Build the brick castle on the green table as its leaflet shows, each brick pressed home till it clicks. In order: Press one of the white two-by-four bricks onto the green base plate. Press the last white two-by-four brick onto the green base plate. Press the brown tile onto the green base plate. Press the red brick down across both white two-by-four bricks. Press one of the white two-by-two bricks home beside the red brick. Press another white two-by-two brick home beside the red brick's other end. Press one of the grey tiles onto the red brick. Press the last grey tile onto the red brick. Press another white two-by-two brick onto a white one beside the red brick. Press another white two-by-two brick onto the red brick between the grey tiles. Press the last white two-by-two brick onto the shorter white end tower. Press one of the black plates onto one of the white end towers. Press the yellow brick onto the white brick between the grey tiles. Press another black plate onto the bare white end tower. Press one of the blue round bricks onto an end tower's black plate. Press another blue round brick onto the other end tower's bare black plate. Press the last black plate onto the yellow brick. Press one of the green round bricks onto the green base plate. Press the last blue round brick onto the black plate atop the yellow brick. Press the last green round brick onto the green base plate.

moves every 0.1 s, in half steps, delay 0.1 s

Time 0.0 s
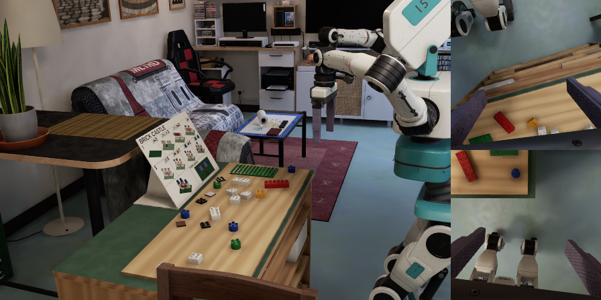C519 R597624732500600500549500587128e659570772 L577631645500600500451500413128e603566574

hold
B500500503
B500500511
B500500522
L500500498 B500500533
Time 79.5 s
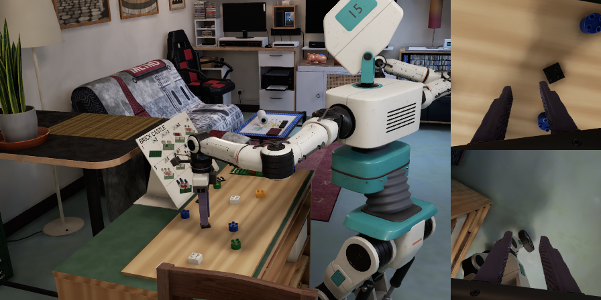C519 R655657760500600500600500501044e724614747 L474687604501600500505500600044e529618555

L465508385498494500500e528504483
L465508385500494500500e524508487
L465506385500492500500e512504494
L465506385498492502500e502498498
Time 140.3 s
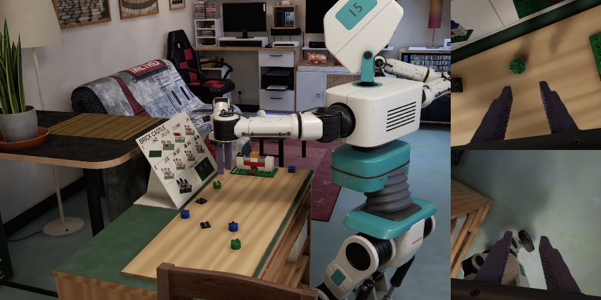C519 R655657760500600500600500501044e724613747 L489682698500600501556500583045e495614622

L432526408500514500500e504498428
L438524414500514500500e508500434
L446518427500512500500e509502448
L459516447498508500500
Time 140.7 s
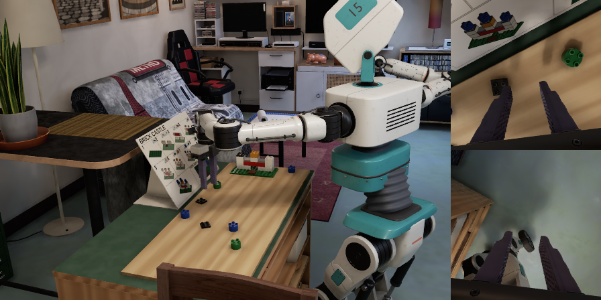C519 R655657760500600500600500501044e724613747 L474688677500600500565500576045e497615606

L475510471
L490506486500502500500
hold
hold
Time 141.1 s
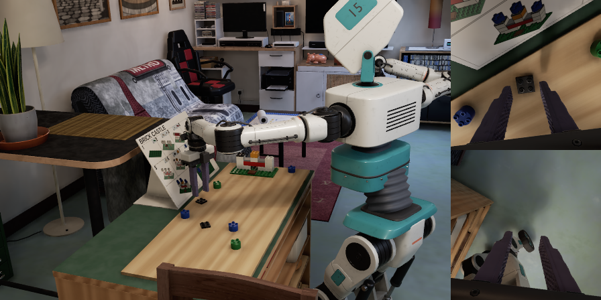C519 R655657760500600500600500501044e724613747 L468690670501600500568499573045e498615601

hold
L500508500
L500520500500498502500
L500532500
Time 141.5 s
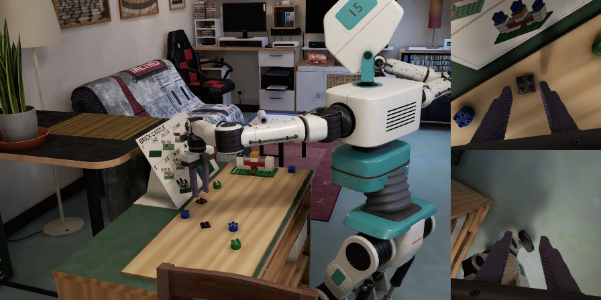C519 R655657760500600500600500501044e724613747 L468692669500600500568500573045e498615601

L500536500500498500500
L500526500
L500514500
hold
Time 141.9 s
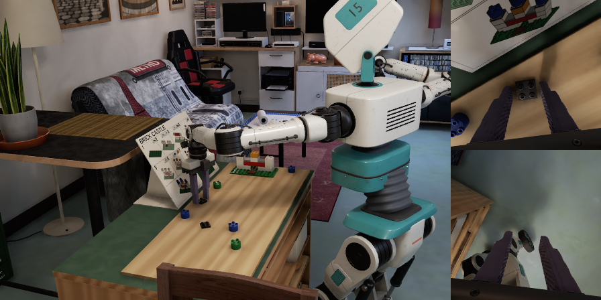C519 R655657760500600500600500501044e724613747 L468698669500600500567500574045e497617601

L500502500
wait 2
L500500500500500500460
L500500500500500500460
L500500500500500500460
hold
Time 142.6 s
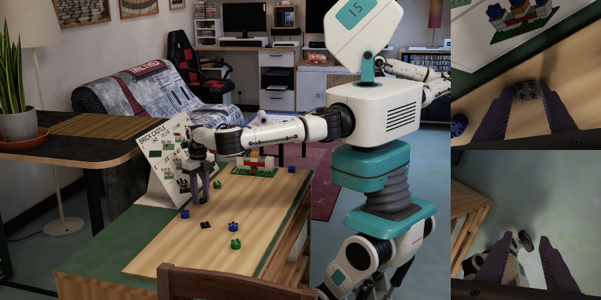C519 R655657760500600500600500501044e724613747 L468698669500600500567500574045e497617601

L500500500500500500460
L500500500500500500490
L500498500500500500490
L500490500500500500490
L500482500
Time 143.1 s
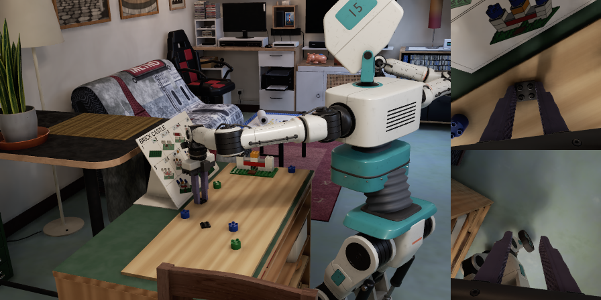C519 R655657760500600500600500501044e724613747 L468698669500600500567500574031e497617601

L502476502
L506470506
L520470517498498500500
L537472535498494500500
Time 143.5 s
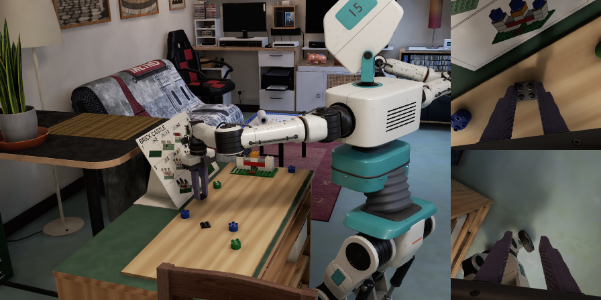C519 R655657760500600500600500501044e724613747 L468693670500600500567500574031e498616601

L558472561500490500500
L574472576500488498500
L584476582500488498500
L588476584500486500500e494488570
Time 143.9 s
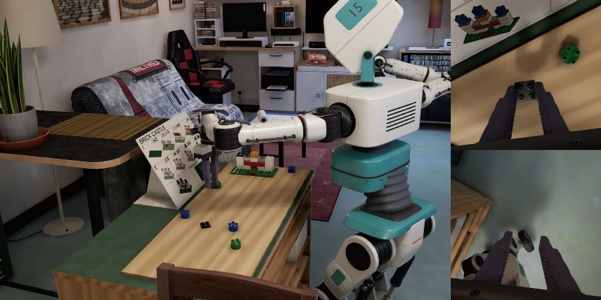C519 R655657760500600500600500501044e724613747 L480687682500600500562500579031e496615609

L586478586500486500500e498486578
L586480586500486498500
L586484586500486498500
L586486586502486500500
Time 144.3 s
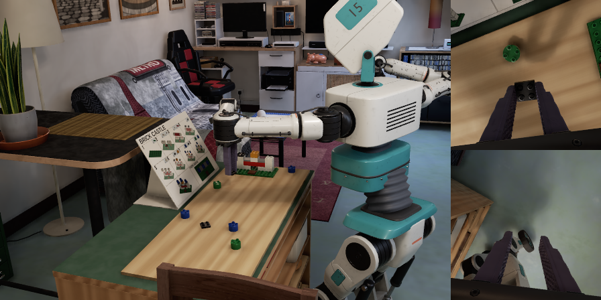C519 R655657760500600500600500501044e724613747 L500682701500600499553501585031e496613626

L586488586502486500500
L586490586502486500500
L586494586500486500500
L584496584502486500500
